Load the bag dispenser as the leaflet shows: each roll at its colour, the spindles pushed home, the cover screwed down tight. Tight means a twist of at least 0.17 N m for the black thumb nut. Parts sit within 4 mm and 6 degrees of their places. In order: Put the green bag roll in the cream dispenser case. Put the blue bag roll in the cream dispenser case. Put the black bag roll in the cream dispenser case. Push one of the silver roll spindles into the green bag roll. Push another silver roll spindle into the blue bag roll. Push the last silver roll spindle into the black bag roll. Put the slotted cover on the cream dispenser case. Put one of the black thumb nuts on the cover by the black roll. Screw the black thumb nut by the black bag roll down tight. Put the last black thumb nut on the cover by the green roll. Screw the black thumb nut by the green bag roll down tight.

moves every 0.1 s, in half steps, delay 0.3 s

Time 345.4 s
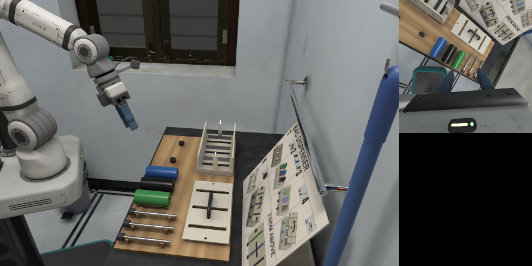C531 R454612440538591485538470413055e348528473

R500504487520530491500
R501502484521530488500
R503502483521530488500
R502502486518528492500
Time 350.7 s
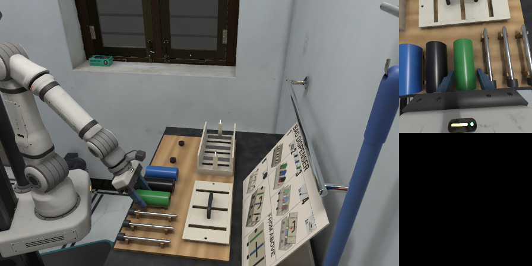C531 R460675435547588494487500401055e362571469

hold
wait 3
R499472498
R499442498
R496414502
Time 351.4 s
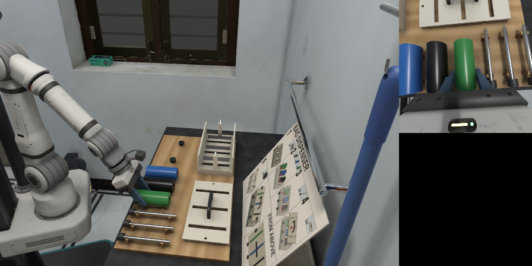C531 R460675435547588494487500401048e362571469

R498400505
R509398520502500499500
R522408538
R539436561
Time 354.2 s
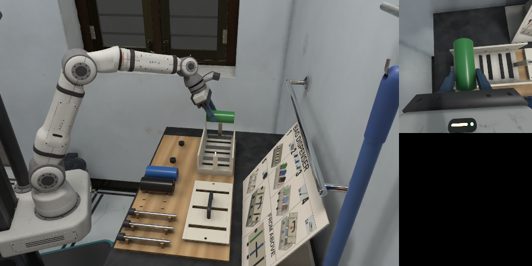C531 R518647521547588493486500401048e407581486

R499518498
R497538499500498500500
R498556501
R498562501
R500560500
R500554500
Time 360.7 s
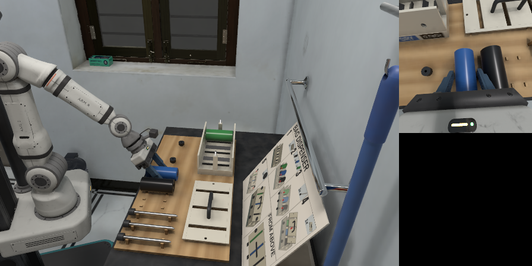C531 R470675466556582492486500401050e363571467

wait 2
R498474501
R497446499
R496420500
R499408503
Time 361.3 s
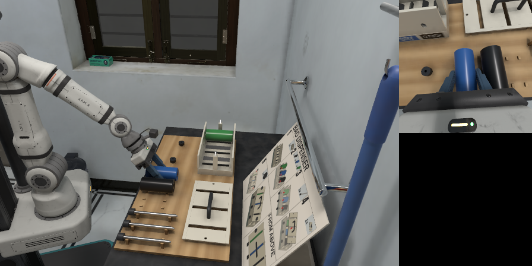C531 R470675466556583492486500401048e361571467

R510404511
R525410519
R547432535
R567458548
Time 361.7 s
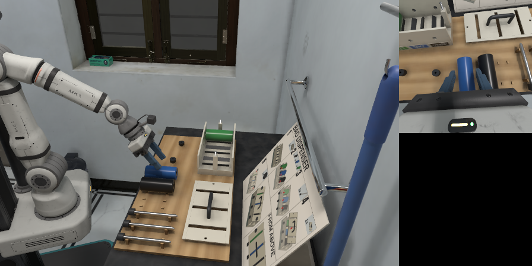C531 R469657466556582492486500401048e351572466

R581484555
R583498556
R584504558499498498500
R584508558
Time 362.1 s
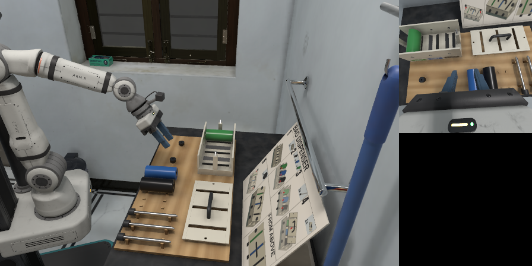C531 R481644474556583492485500401040e362571466

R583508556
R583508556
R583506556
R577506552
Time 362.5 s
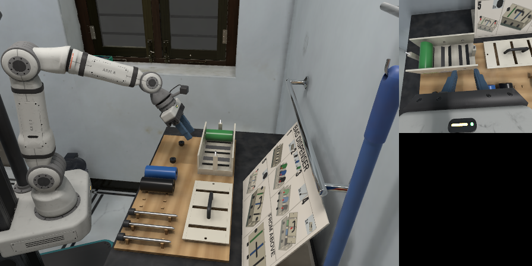C531 R499645487556582492486499401040e382572471

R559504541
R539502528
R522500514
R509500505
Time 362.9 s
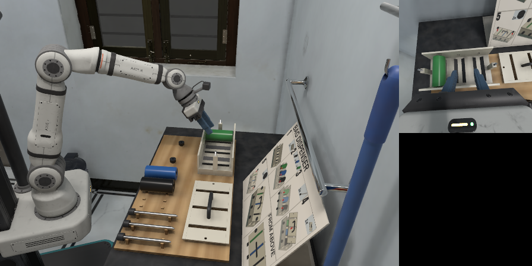C531 R517646498556583491486499401040e399576477

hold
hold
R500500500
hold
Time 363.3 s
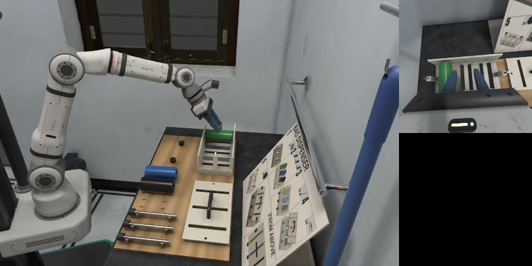C531 R521647501556582492486499401040e402577478

hold
R478500486500500500516
R453500471
R431496457
R420498451
R414500447
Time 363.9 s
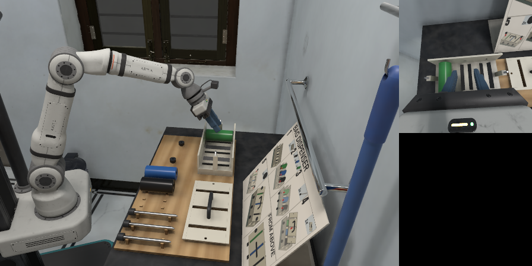C531 R518647499556582492486499401047e397576476

R411500446
R413500446
R411500446501500502500
R412500444
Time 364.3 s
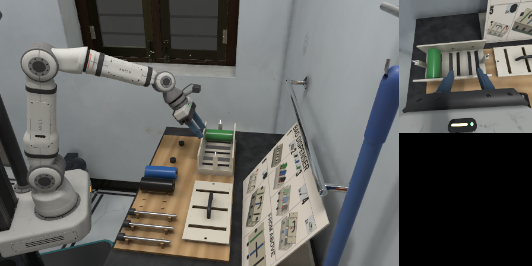C531 R498647487557582492486500401056e378571470

R413500446
R414506447
R418518448
R437546459498500501500
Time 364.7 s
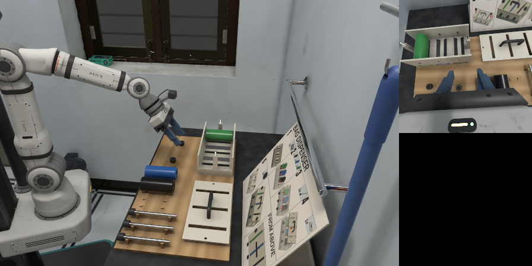C531 R479647475557582493487501401056e358571465

R461570474
R488566488
R503546496
R504526500
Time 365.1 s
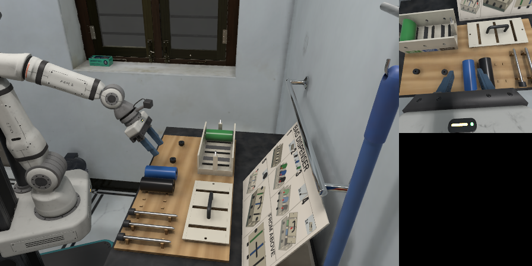C531 R465654467557582493487500401056e345573465

R502512499
hold
hold
hold
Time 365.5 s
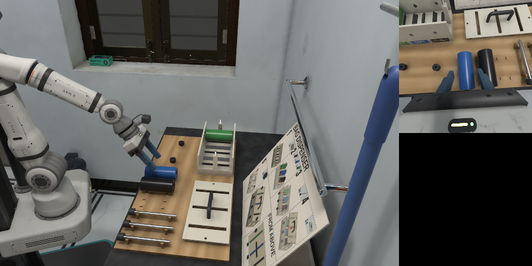C531 R465663466556582492487500401056e349572466

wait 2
R506516499
R513532499500498500500
R515540500
R513538499
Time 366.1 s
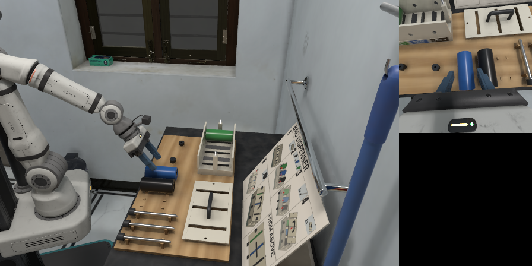C531 R465663466556582492487500401056e351572466

R511536499
R510530498
R504518500
hold
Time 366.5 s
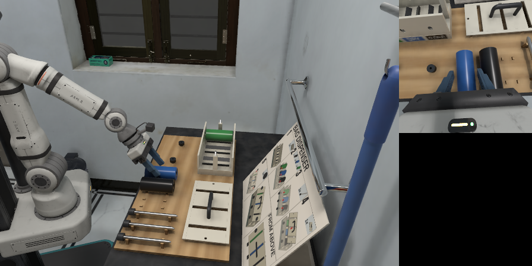C531 R468672466556582493488500401056e359571467

hold
hold
R499500498500500500484
hold
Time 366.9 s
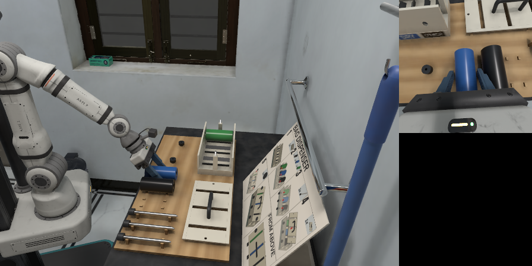C531 R469675466556582493488500401056e362571467

hold
hold
hold
hold
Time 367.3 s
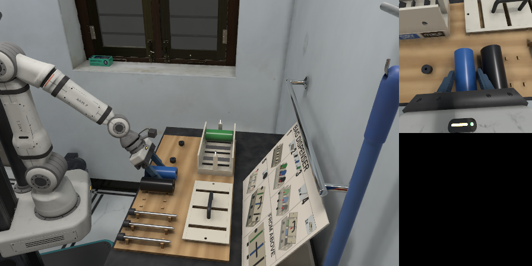C531 R469675466556582493488500401047e361571467

hold
R500500500500500500490
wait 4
R500474500
R498446501
R496420502
R499406503
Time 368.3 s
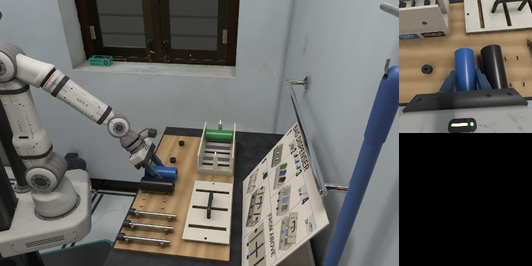C531 R469671466556582493488500401047e360571467

R511400510
R525408519
R549432535
R568458548
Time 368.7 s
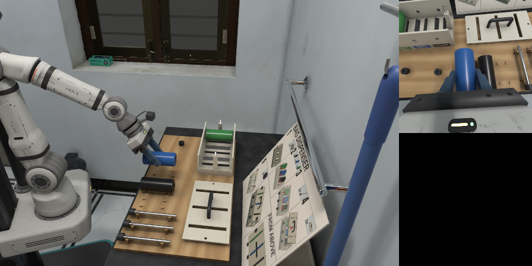C531 R469654467556582493488500401047e350572466

R581484555
R584498558
R586504557502500499500
R586508557
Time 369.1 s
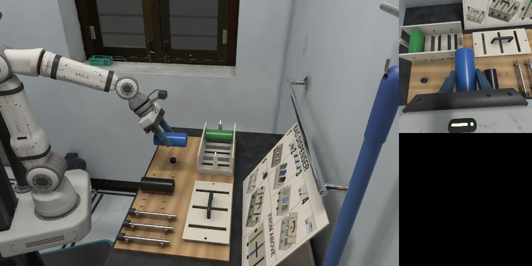C531 R485644478556583492487499401047e361571466

R583508556
R583506556499500498500
R583506556
R580506553
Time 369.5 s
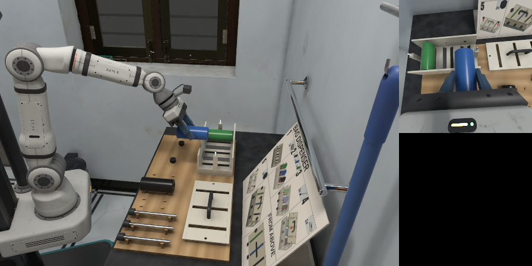C531 R502645488556583493487500401047e382572471

R561504540
R539502526
R519500513502502499500
R510500507
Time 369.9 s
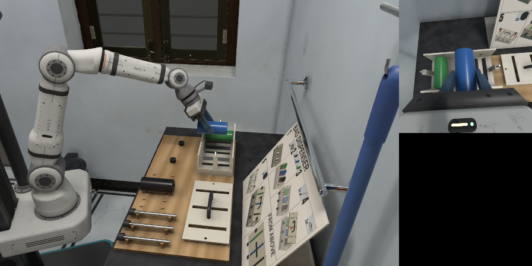C531 R519647500556583492487499401047e399576477

hold
hold
hold
hold
